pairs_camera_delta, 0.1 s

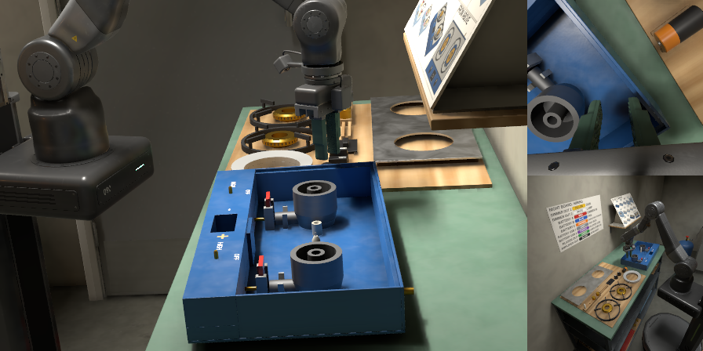R 110 -45 1514, 8 94 33, 60 -31 74, 28. Base. Camera 1416, -8 -94 -34

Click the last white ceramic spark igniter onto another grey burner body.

position x=+7 y=-18 z=+47 rotation rx=-0.8 ry=-9.4 rz=-3.3 | base forward=+0 left=+0 turn_left=+0.0
